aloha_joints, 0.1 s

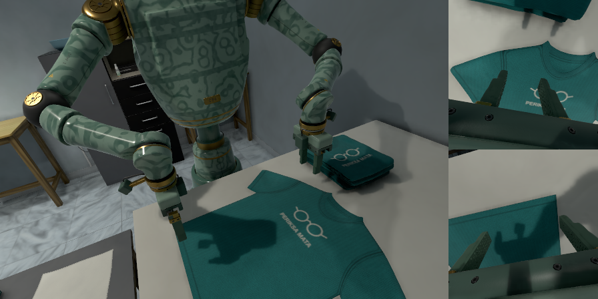R joints 53 42 -79 92 86 -90 -12, 423 -232 863, -1 -1 -100, -100 -1 1, 110. L joints 45 35 -68 92 83 -100 -7, 419 191 863, -1 0 -100, 100 0 -1, 50. Torso joints 440. Base. Camera 878 -210 1311, -81 25 -53, 37 92 -14
[0.781, 0.613, -1.187, 1.609, 1.443, -1.747, -0.129, 0.45, 0.918, 0.733, -1.381, 1.609, 1.494, -1.566, -0.217, 1.00, 0.440, 0.000, 0.000, 0.000]

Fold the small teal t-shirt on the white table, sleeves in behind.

[0.765, 0.598, -1.189, 1.573, 1.412, -1.713, -0.160, 0.45, 0.900, 0.716, -1.382, 1.573, 1.469, -1.538, -0.242, 0.64, 0.440, 0.000, 0.000, 0.000]
